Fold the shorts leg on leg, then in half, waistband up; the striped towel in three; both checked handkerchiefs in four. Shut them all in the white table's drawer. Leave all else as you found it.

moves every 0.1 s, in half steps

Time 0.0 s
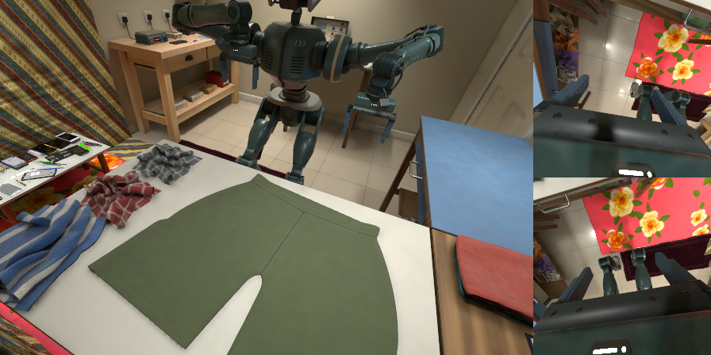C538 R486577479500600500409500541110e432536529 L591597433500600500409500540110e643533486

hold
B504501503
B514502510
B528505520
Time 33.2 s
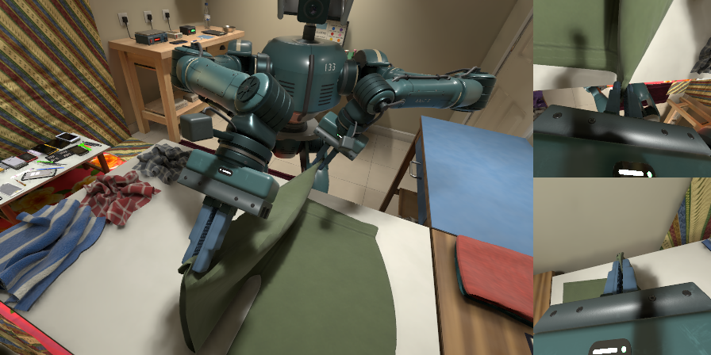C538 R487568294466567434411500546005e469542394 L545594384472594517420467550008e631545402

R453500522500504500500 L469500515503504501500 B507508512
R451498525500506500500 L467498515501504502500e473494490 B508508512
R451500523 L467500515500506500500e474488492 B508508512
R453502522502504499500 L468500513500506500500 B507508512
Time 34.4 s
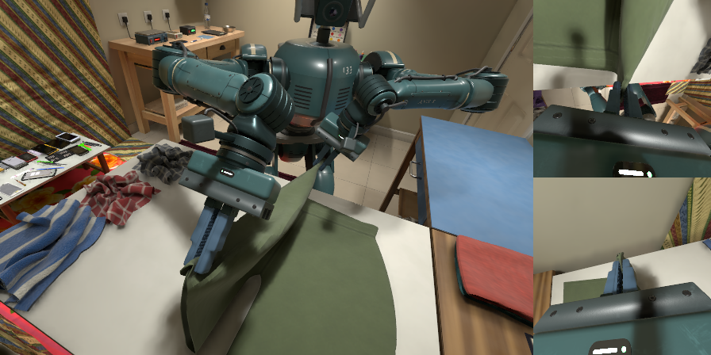C538 R488569294466567434411500545005e461541389 L545594384471594518420466550008e633543398

R489498506 L492498503500502500500 B501502503
R493500504 L496500501
R495500504 L497500503 B501500501
R489500504500502500500 L493500504500502500500 B502501502
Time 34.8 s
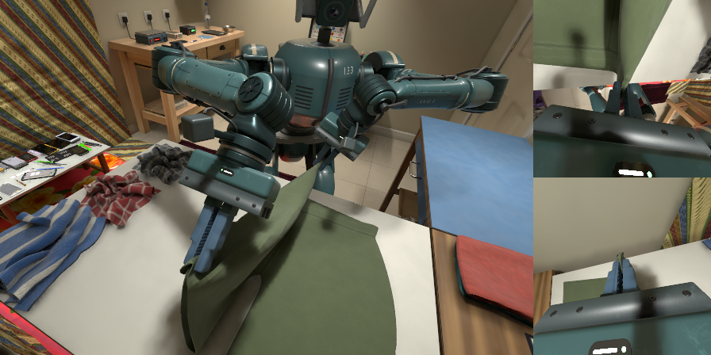C538 R487569294466567434411500545005e460541389 L545594384471594518420466550008e633543398

R479500507 L487500504 B503503504
R475500513500502500500 L483500506500502500500 B504505507
R466498518500504500500 L476500510500504500500 B505506509
R456498521500506500500 L471498514500504500500 B507507511
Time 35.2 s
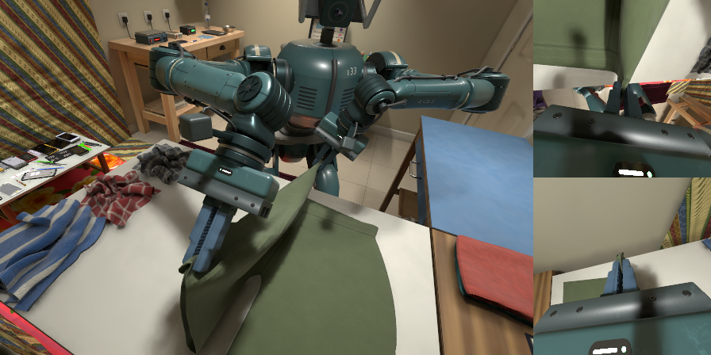C538 R487568294466567434411500546005e460541388 L545594384472594518420466550008e633543397

R451500523500506500500 L467500515500504500500 B508508512
R446500527500506500500 L463500515500506500500 B509509514
R439500531500506500500 L458500519500508500500 B509510515
R433500533500506500500e452500538 L455500522500508500500e459492493 B510511517
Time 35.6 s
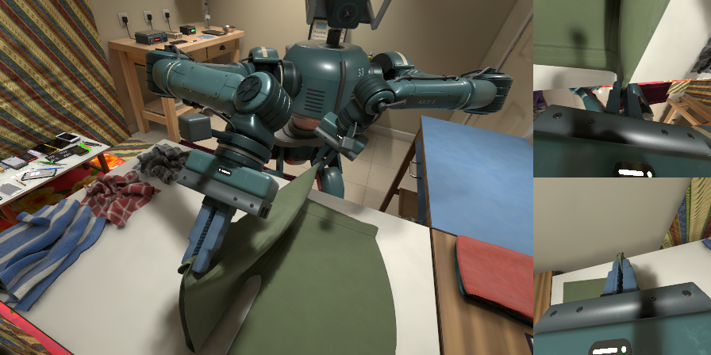C538 R487569294466567434411500546005e458542387 L545594384472594518420467550008e633543395

R429500535501506502500 L452500520501506502500e458492493 B511512518
R429498535501508502500 L452500520501506502500 B511512518
R426500536500508500500 L451500523500508500500 B511513518
R426500538500508500500 L451500523500508500500 B511513518
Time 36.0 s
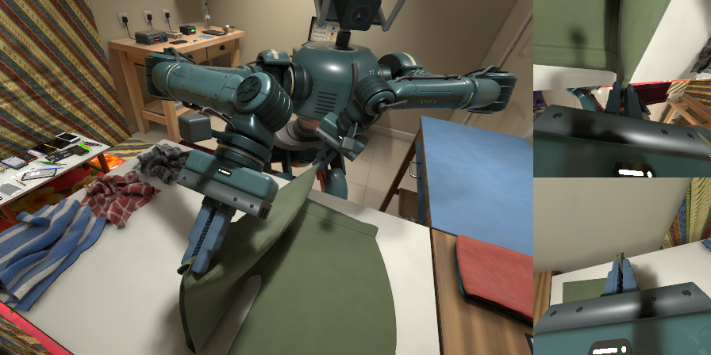C538 R487569294466567434411500545005e458544386 L545594384471594518421466550008e634542394

R428498537500508500500 L451500523500506500500 B512512518
R431500534500508500500 L452500520500506500500 B511511518
R431500532500508500500 L454500520500508500500 B511511517
R435498533498506501500 L456498519500506500500 B510511516
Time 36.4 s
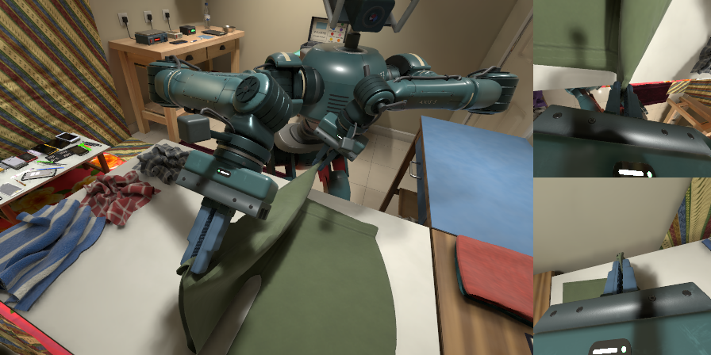C538 R487569294466567434411500546005e459547386 L545594384472594518420466550008e634542393

R443498530498506501500 L462498517500506500500 B509510515
R446502527500506500500 L463500517500506500500 B508509514
R453500522 L469500515 B507508512
R462498519500504500500 L474500511501504502500e475494500 B506507510
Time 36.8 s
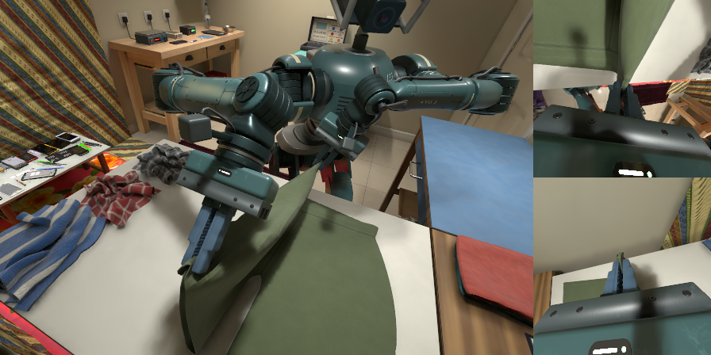C538 R487569294466567434411500545005e460551386 L545594384472594518420466550008e634542392

R469498515 L479500507e484494501 B505506508
R478498510 L484500508500502500500 B504504506
R485500507500502500500 L489500506 B503502504
R493500504
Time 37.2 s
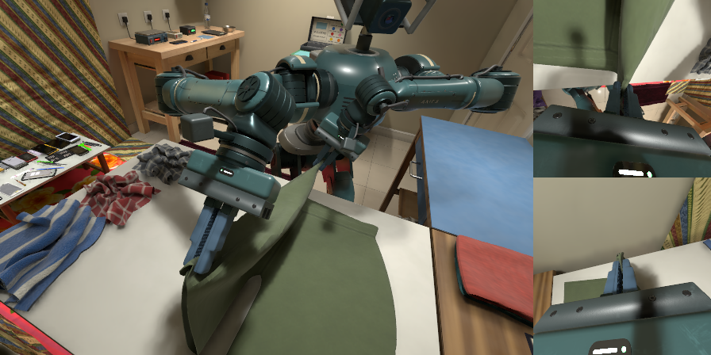C538 R488568294467567434411500545005e462552386 L545594384471594518420466550008e635541393

hold
hold
hold
hold
hold
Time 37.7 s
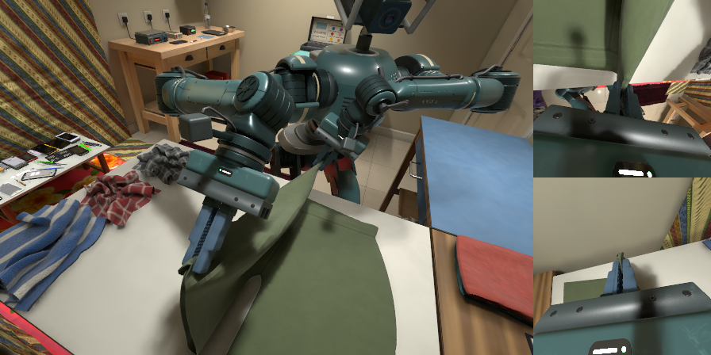C538 R488569294466567434411500545005e461553386 L545594384471594518420466550008e634541392

hold
hold
hold
hold
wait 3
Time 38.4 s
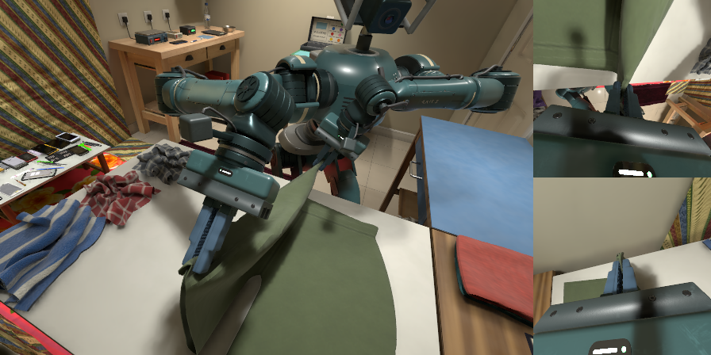C538 R488569294466567434411500545005e461553386 L545594384471594518420466550008e635541392

R504500499 L502500499
R507502496 L504500499
R516506490 L509502495501500502500
R523510486 L515504493501500504500
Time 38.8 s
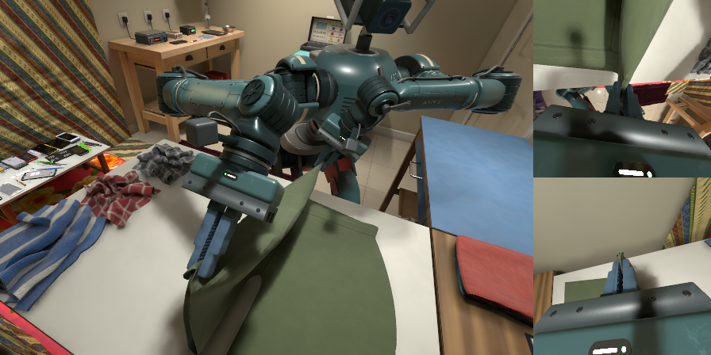C538 R490569293466567434411500545005e462552385 L546594383470594518420465550008e635542392

R533512480 L520506489504500505500
R540516476502500499500 L523508488504500505500
R550522473 L528512484504500505500
R555526469502500499500 L532514481504500507500
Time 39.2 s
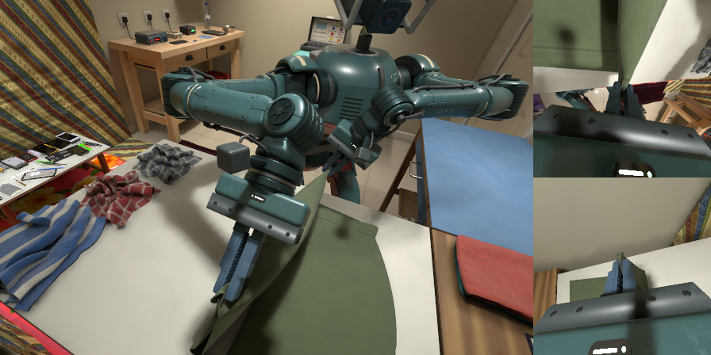C538 R499573287467568435411500545005e467550379 L552596381467592520422461549008e641545392

R558530466 L533514480504500507500
R558532466501500497500 L535516480504500507500
R558534466 L536518481504500507500
R558536466502498499500 L534520482504500507500
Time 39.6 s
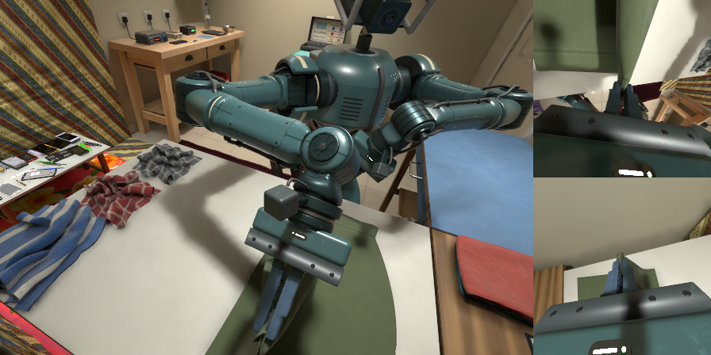C538 R511580280467569435411500546005e476549370 L559600376462589524424455547008e649550392

R556538466 L532520481504500507500
R555540469502500499500 L532522481504500507500
R553542469 L532522481505500509500e530520507
R555542469502500499500e553504469 L532522483505500509500e528522507
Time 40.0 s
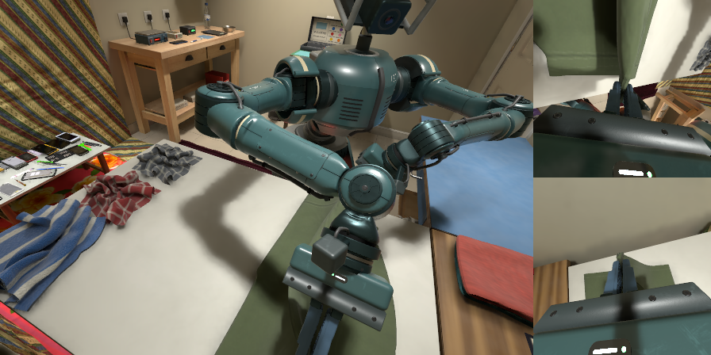C538 R522589273467570437411500546005e487550363 L565604372457586527427449545008e655556393

R552542467 L532522481504500507500
R551542470501498497500 L530524483504500507500
R549548471 L528528484504500507500
R547548471503500497500 L528528484504498507500
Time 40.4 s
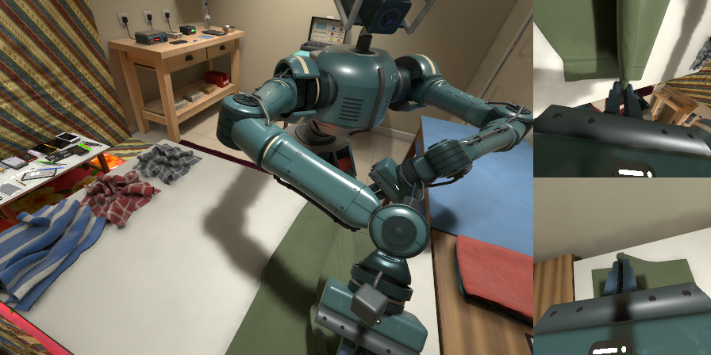C538 R531597267468571437411500545005e498552357 L571609369453583529429445544009e660562394

R547552471 L526530485504498507500
R547554471502500499500 L528532484504500507500
R544554474502498499500 L525532485502500506500
R540554476 L525532485502498506500
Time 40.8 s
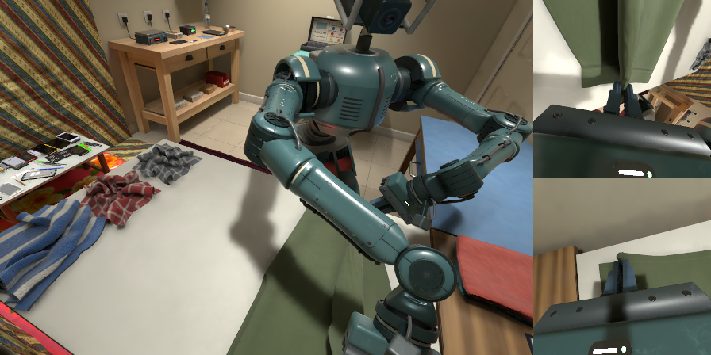C538 R542609261469573439411500545005e511558353 L577616366448580531432440542009e663568396

R535548480502500499500 L521530487504498505500
R532542481 L517526488504500505500
R523534486501500497500 L512520492501500504500
R517528488 L511516494501500502500
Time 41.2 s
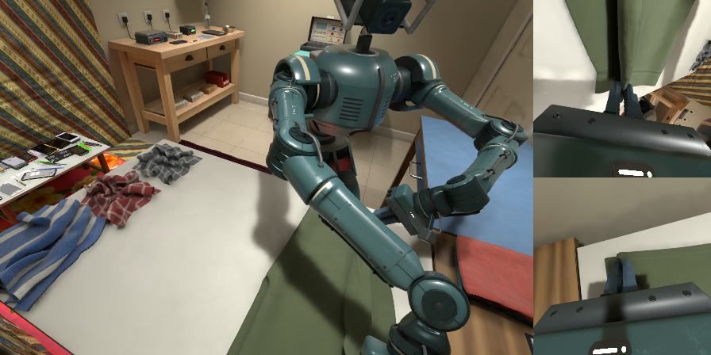C538 R548618257470574440411500545005e522564351 L580621364445577532434436540009e665573397

R512518492 L508512497501500502500
R509510495 L506508498e503500501
R502504499 Le499494498
R502502499
